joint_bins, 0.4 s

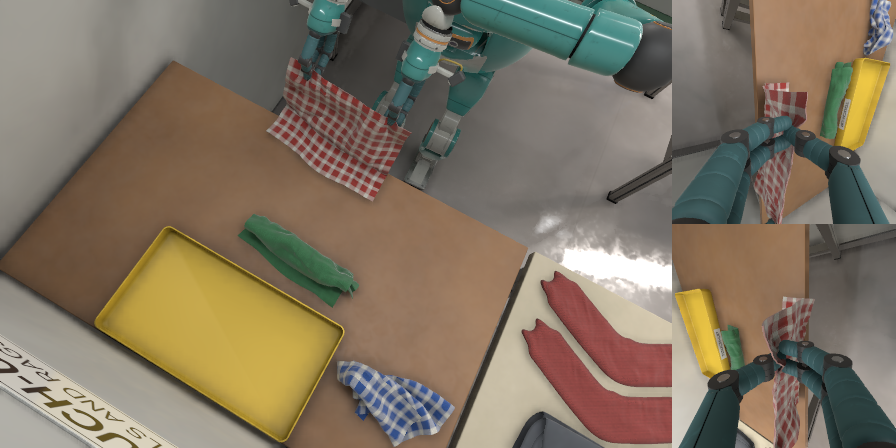R joints 126 85 -63 131 88 -92 -104, 490 -199 958, 50 -1 -87, -87 0 -50, 0, tips 0 -6 142, 12 3 144, -12 2 144. L joints 153 49 -88 112 -89 84 96, 496 -5 969, 51 0 -86, 86 0 51, 0, tips 0 8 144, 12 0 145, -12 1 144. Torso joints 311. Base. Camera 971 83 1669, -31 -10 -95, -50 87 7

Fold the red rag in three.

128 126 116 124 119 137 126 0 128 128 128 128 128 128 128 128 128 122 127 124 123 121 124 124 0 128 128 128 128 128 128 128 128 128 128 128 128 128
